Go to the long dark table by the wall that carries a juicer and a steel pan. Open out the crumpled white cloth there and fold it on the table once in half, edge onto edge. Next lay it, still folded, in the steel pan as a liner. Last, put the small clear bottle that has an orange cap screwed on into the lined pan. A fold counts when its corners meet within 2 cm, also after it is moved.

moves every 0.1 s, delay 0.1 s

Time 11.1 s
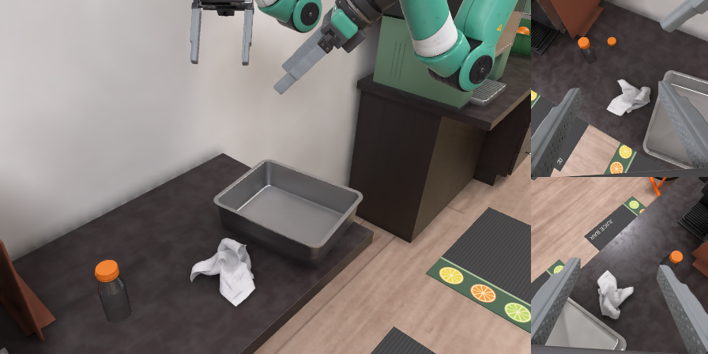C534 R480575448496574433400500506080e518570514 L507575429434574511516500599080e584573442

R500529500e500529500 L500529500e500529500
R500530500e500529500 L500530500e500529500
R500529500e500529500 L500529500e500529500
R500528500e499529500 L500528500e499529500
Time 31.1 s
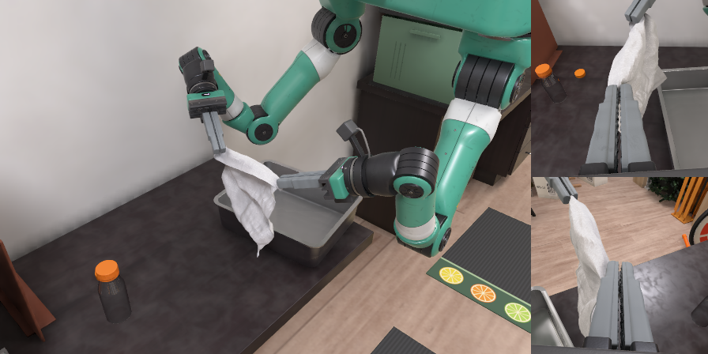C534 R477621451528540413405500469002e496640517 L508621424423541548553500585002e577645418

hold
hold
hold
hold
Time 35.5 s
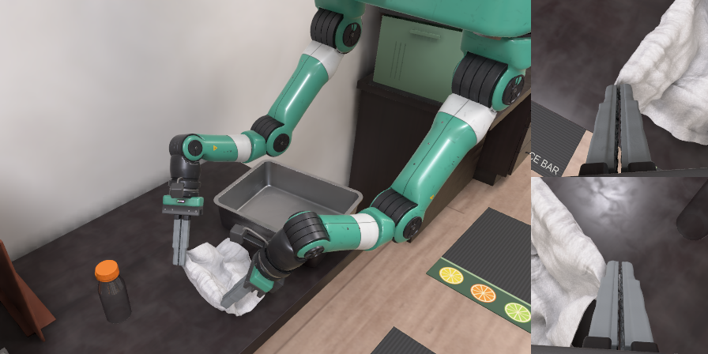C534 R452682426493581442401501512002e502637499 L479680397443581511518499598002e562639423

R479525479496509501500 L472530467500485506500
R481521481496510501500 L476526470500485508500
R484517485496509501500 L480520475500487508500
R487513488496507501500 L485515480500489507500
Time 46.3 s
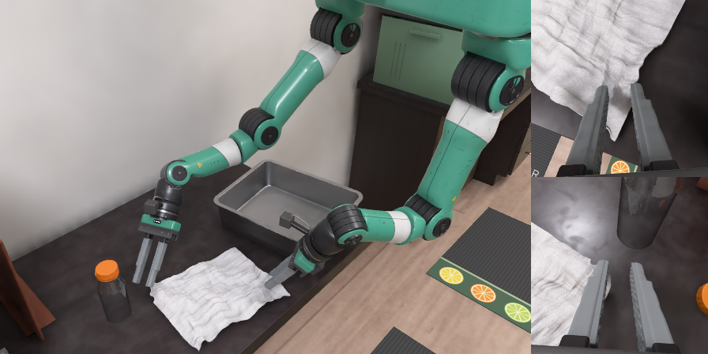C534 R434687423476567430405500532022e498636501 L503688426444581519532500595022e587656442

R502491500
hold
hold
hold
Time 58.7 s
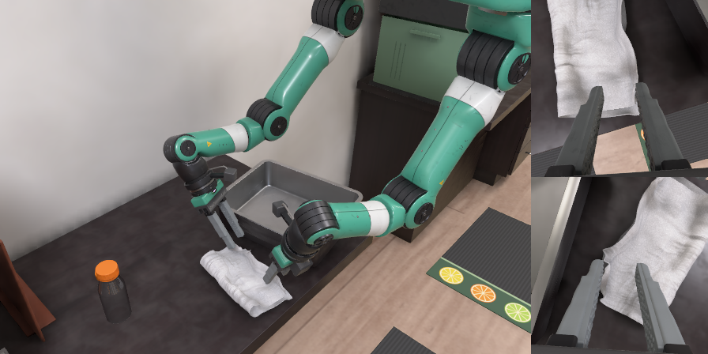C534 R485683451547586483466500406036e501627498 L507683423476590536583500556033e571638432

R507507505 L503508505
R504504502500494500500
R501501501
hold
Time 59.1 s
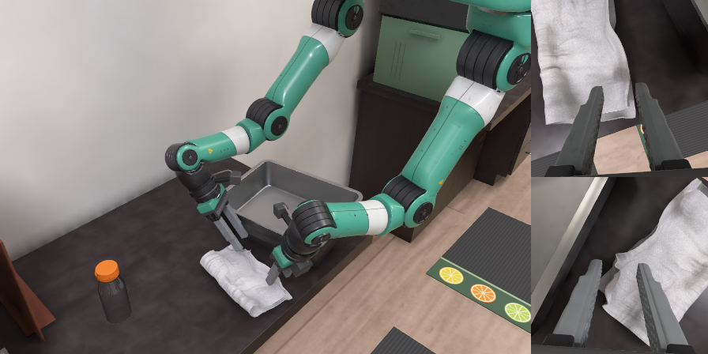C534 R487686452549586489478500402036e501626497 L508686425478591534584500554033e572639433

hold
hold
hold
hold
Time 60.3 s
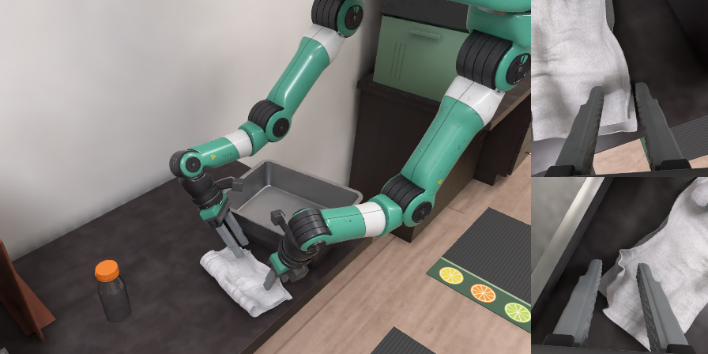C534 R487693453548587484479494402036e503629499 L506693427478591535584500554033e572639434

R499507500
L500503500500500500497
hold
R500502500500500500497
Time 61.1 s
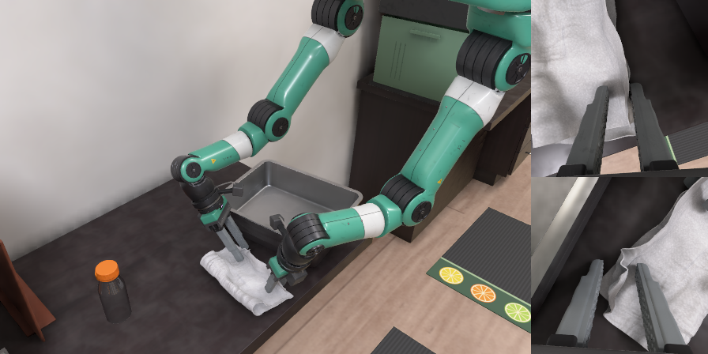C534 R487695453548586484479494402034e502628499 L506695427478592534584500554022e572639435

hold
R499501498499500501497
hold
R499501497499500500497
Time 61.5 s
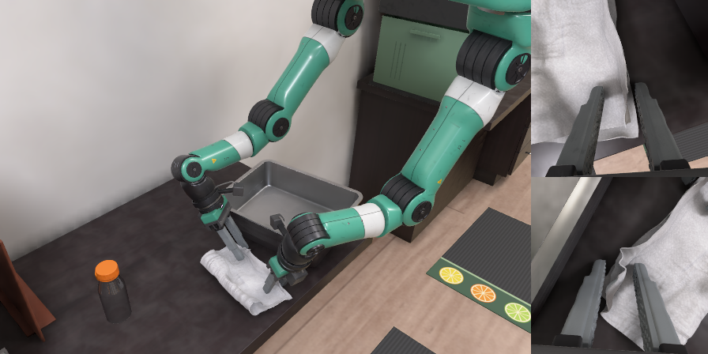C534 R487695453548587484479494402029e503628499 L506695428478591534584500554032e572639435

hold
R500501498499501500497
hold
R500501499499501501497
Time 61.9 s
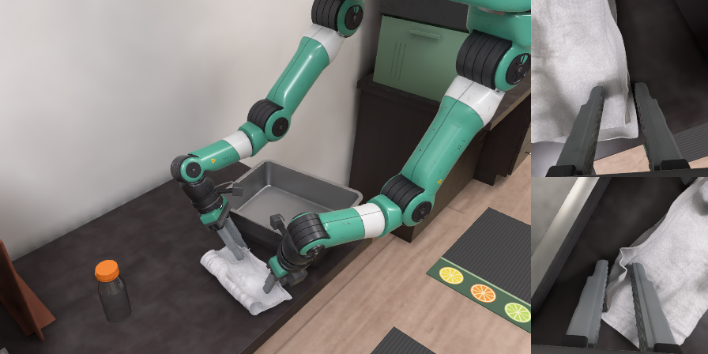C534 R487695453548586484479494402023e502628499 L506695428478591534584500554032e572639435

hold
R501501500500500500497
hold
R501501500500500500497
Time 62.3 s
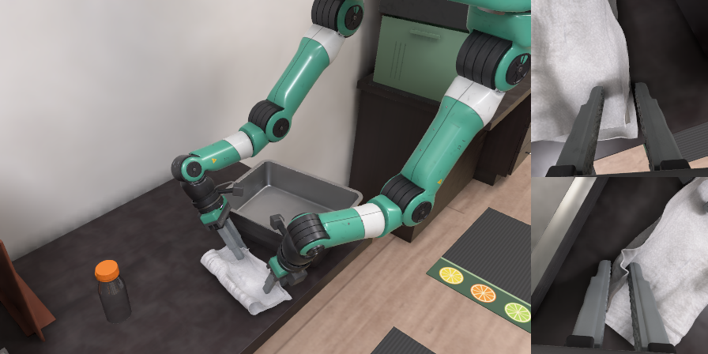C534 R487695453547587483478493403018e503629499 L506695427478591534584500554032e572639435

hold
R501501501500500500497
hold
R501501501501500500497
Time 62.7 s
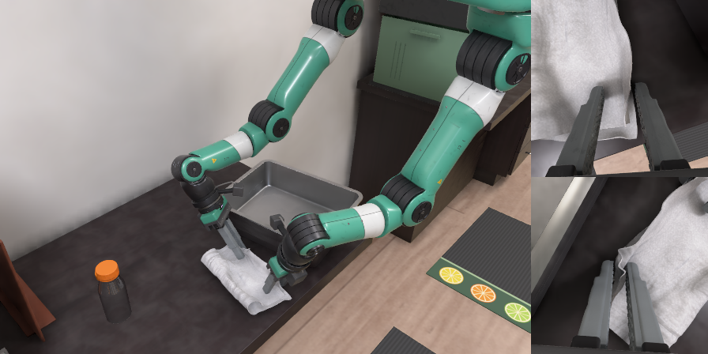C534 R487695452547586483478492403012e503629500 L506695427478591534584500554032e572639435

hold
R501501501501500500497
hold
R500502502
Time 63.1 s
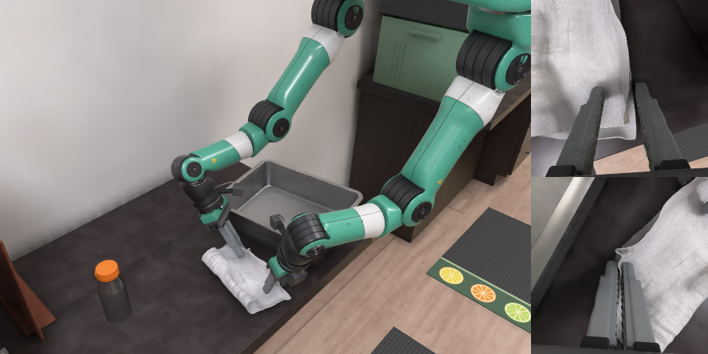C534 R487695452547587483478493403004e503629499 L506695427478591534584500554032e572639435

L502500498
L503500497
L505500495
L506501493
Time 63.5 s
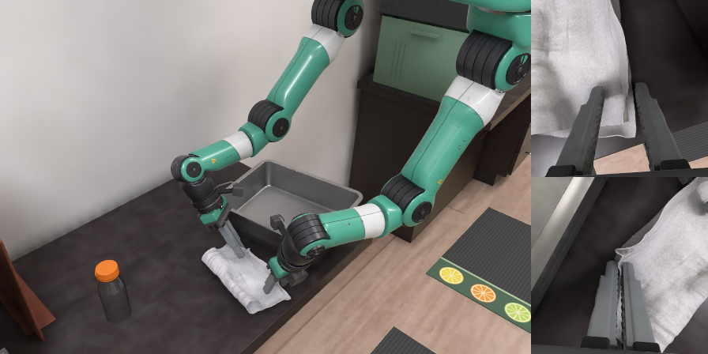C534 R487695452547586483478492403004e503628499 L506695427478591534584500554032e572639434

R501502502501500500497 L506501493
L505501494
hold
R501502501501500500507
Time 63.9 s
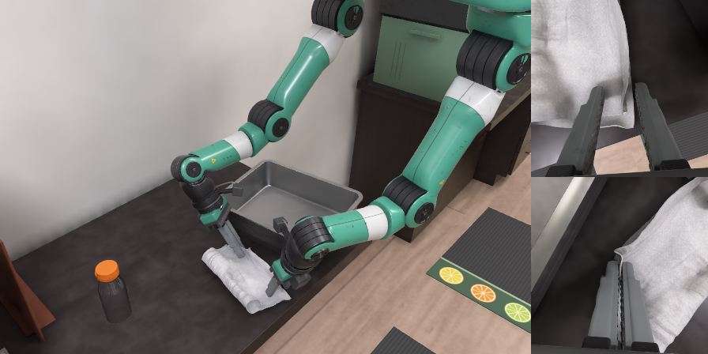C534 R487695452547586483478493403003e503628499 L508695425478591534584500554032e573639434

hold
hold
hold
hold
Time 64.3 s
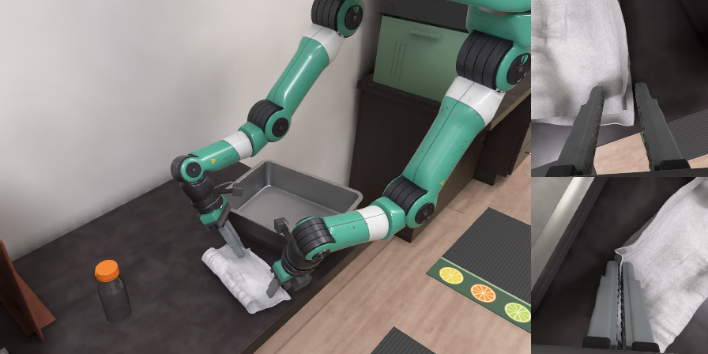C534 R487695452548586483478493403003e502628499 L508695425478591534584501554032e573639434

hold
L501501500499500501500
L500501500498500502500
L500501500497500504500
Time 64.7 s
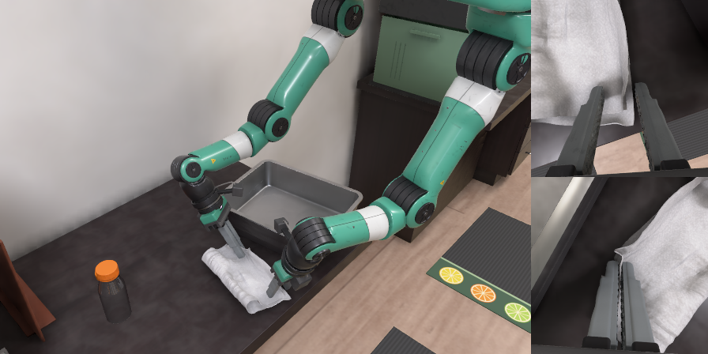C534 R487695452548586483478493403003e502628499 L508695425477591534584501554032e573640434

L500501501497500505500
hold
hold
hold
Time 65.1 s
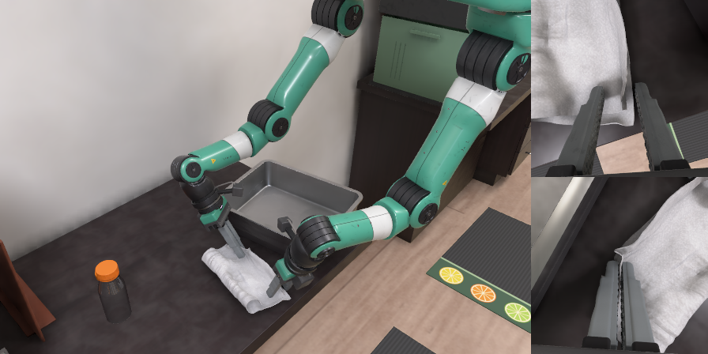C534 R487695452548586483478493403003e502628499 L508696425474591531584506554032e575641435

L500501501500500500497
hold
hold
L499501500499500500497
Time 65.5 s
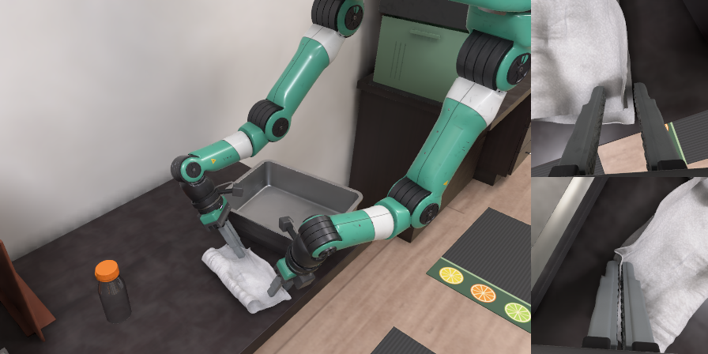C534 R487695452547586483478493403003e502628499 L508696425473591531584506554029e576641435

hold
L499501500499500500497
hold
L499500500500500501497
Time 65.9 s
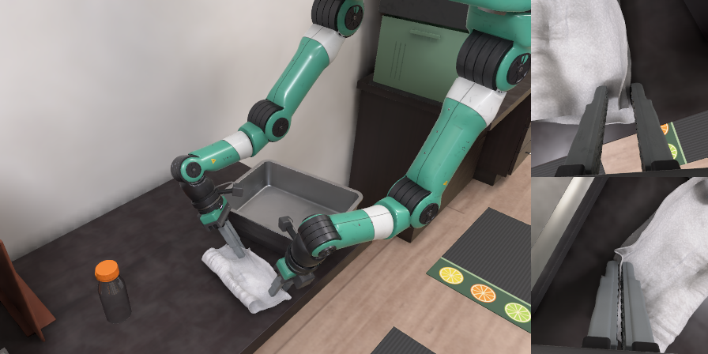C534 R487695452548586483478493403003e502628499 L508696425474591531584507553024e576641436

hold
L500500501500500500497
L500501501500500500500
L500501501500500500497
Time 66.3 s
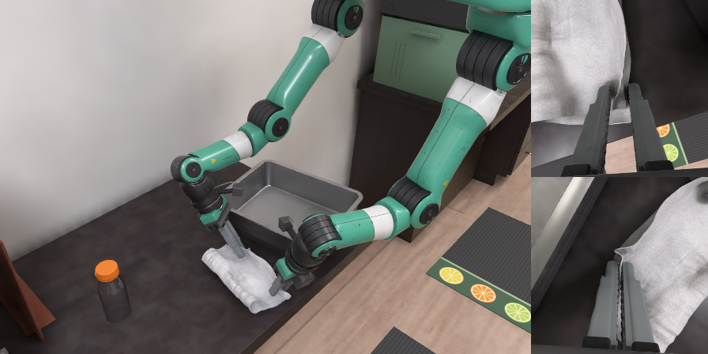C534 R487695452548586483478493403003e502628499 L508696425473591530584507553018e576641436

hold
L500501501500500500497
hold
L501501501500500500497
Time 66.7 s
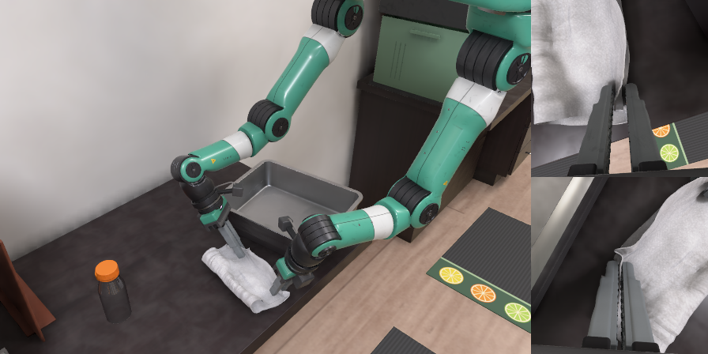C534 R487695452548586483478493403003e502628499 L507696425473591530584507554012e576641436

hold
L501501500500500500497
hold
hold
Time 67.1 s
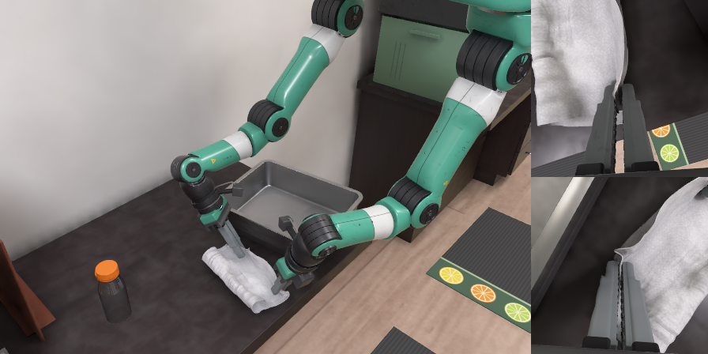C534 R487695452548586483478493403003e502628499 L508695425473591530584508553005e576641436

hold
hold
R499497500501500499500 L499496499501500499500
R498491499502500498500 L498491498501500498500
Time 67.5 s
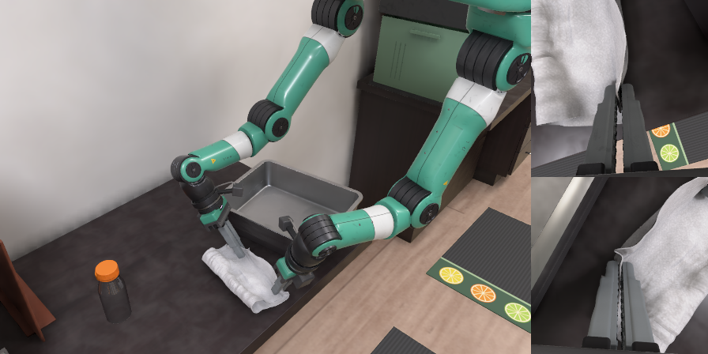C534 R487695452548586483478493403003e502628499 L508695425473591530584507553005e576641436

R496482497503500497500 L495482497502500496500
R494475495504500496500 L493476496503500495500
R494474495504500496500 L493475496503500495497
R495478495504500496500 L494478496
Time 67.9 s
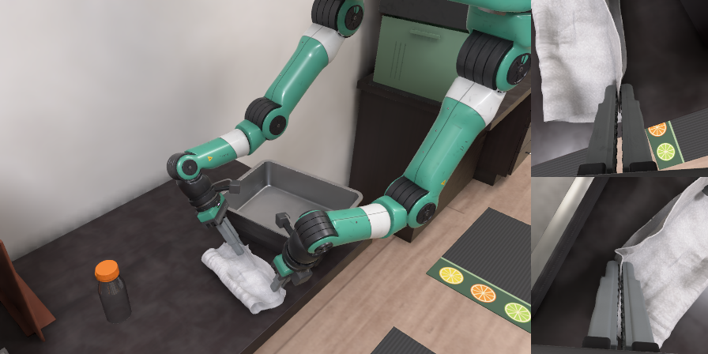C534 R486690452550585486478497402003e499624496 L506690424476592532584503554004e571639433

R497485497
L498493499501500499507
hold
hold
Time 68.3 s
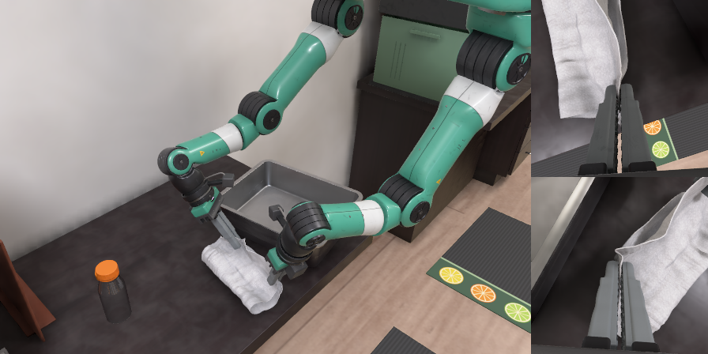C534 R485686450553584488478500402003e497621494 L505686423478592534584500554003e569637432

L500500500500500500507
hold
hold
hold
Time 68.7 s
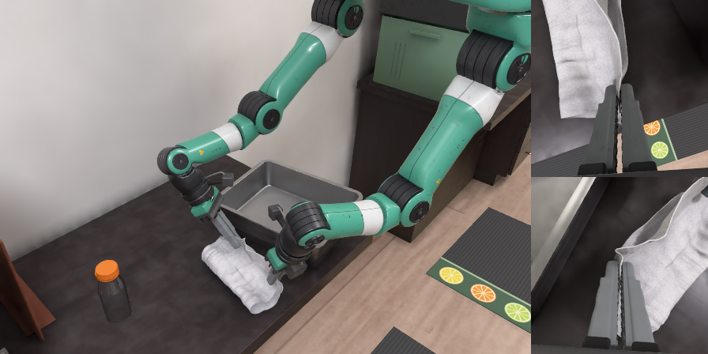C534 R485686450553584488478500402003e497620494 L505686423478591534584500554004e569637432

R493493501 L493492501501499500500
R485484502500502500500 L486483502502498501500
R473471503500504500500 L474470504503496502500
R463460504500507499500 L464460505505495503500
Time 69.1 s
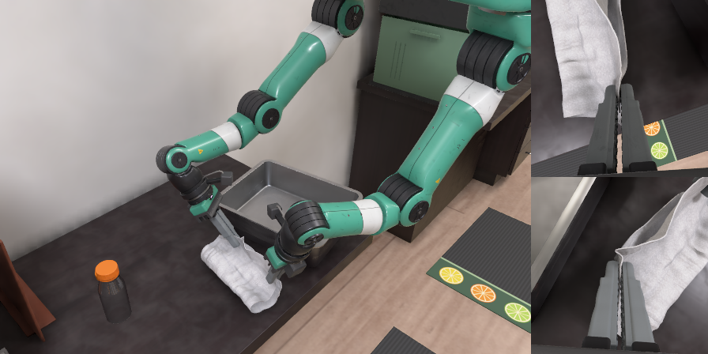C534 R483683451552584488477500403003e495618494 L503683423478591535584500555004e567635431

R457453504500510499500 L459454507506494504500
R454450505500512500500 L456450507506493504500
R453449505500515500500 L455449508505494504500
R454449505501518501500 L455449508
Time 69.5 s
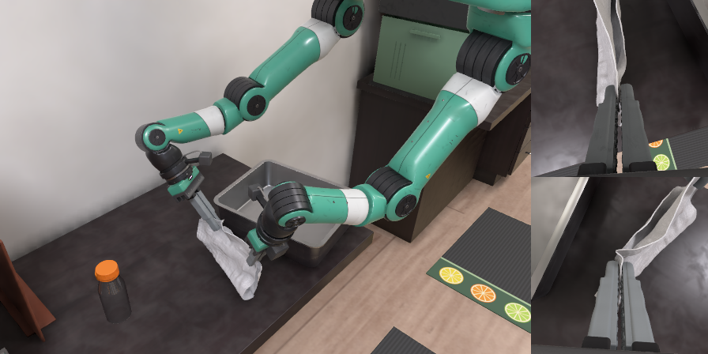C534 R470669452551584482468500405003e486608495 L491669425472588538580500560004e558628428

R453450505502519503500 L454450507501499501500
R454452504503517505500 L455451507498502499500
R460458503504513507500 L461457507497504498500
R468466503504509507500 L470466506496504498500
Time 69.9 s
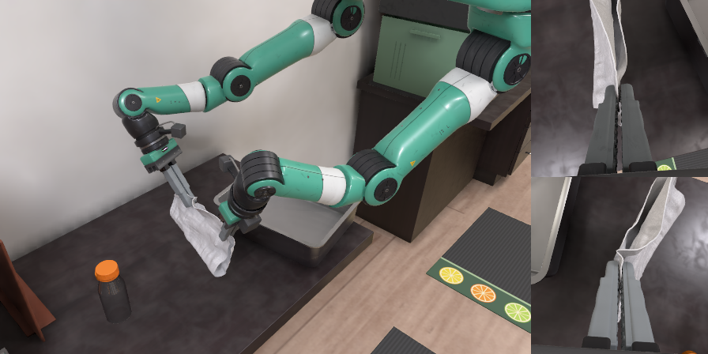C534 R457656453546585475452500412003e480599497 L478656427471587539579500561004e548618427

R480479502503505506500 L481478504
hold
R496496501
hold
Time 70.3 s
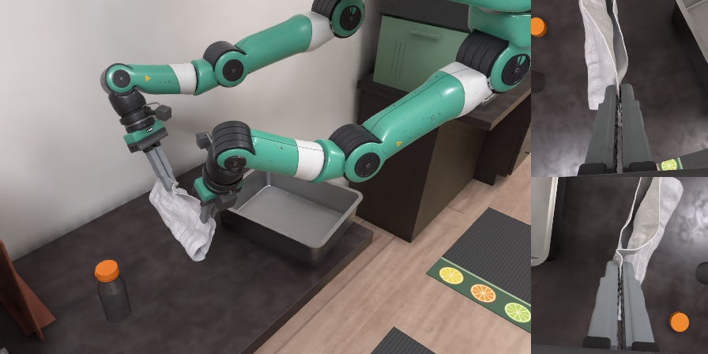C534 R449647454538589475445500416003e478592497 L471647429474589537581500558004e540606427

hold
hold
hold
hold
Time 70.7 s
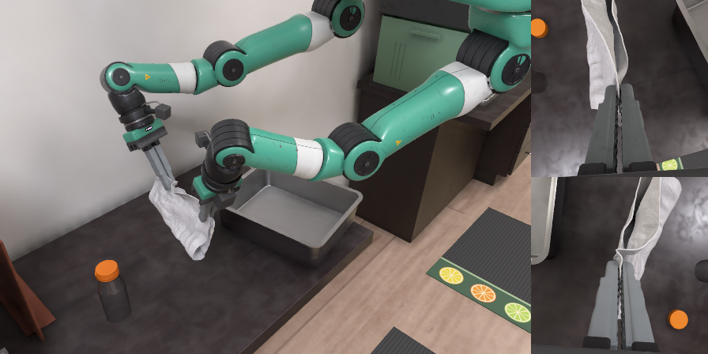C534 R449647454538589475445500416003e477592497 L470647429473589537581500558004e540606427

hold
hold
hold
hold
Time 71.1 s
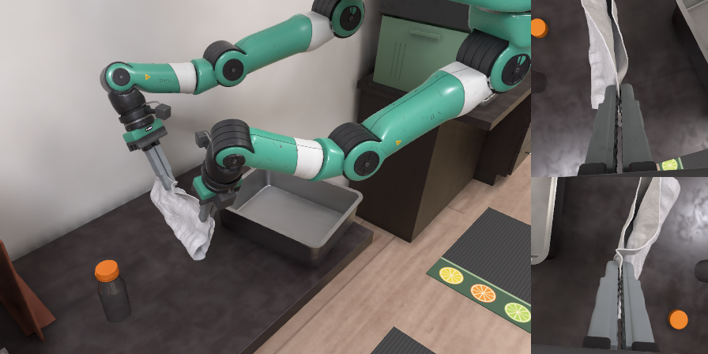C534 R449647454538589475445500416003e478592497 L470647429473589537581500558004e540606427

B499500500
B492499502
B480498506
B465496510
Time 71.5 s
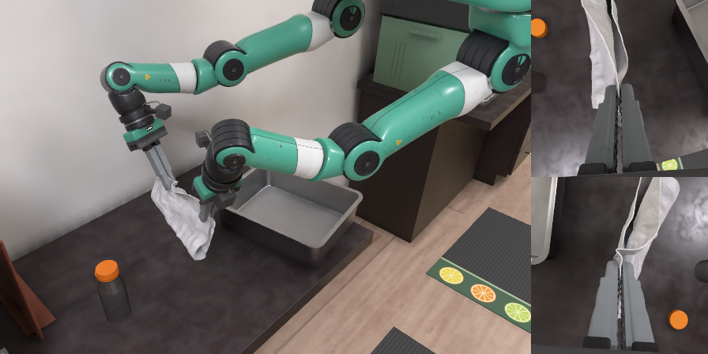C534 R449647454538589475445500416003e478592498 L471647429473589537581500558004e541606427

B453494513
B443492515
R500501501500501500500 B438491517
B436491518
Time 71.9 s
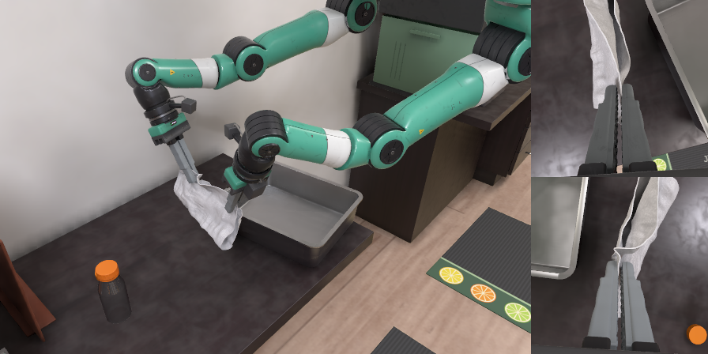C534 R466647464539589477449500414003e495592511 L488647440472589536579500562004e561606443

B438491518
B443492516
B453494513
B465496510
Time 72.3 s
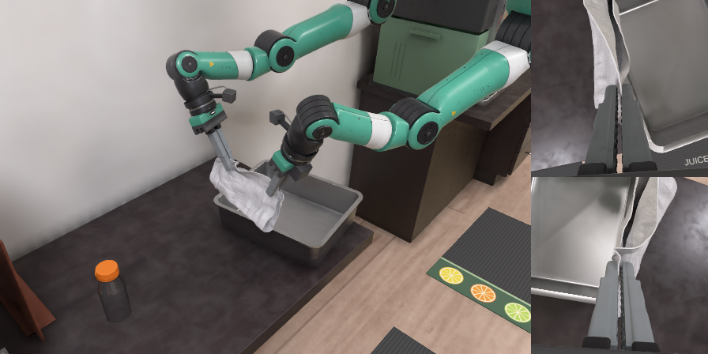C534 R485647477540589478452500412003e511592524 L508647454470589534576500565004e580606460

R499499498 B479497506
hold
hold
hold
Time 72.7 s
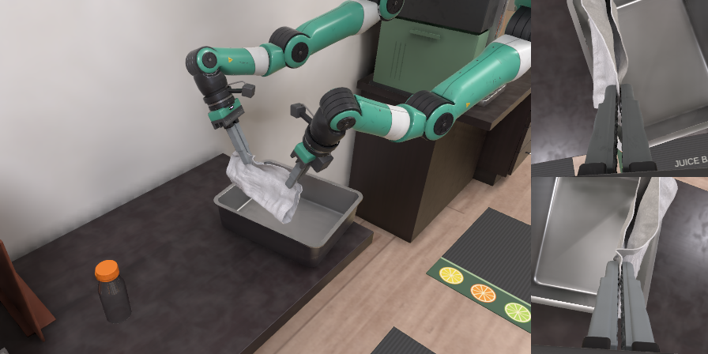C534 R490647482540589479454500411003e514592527 L514647459470589534575500566004e584606464

hold
hold
hold
hold
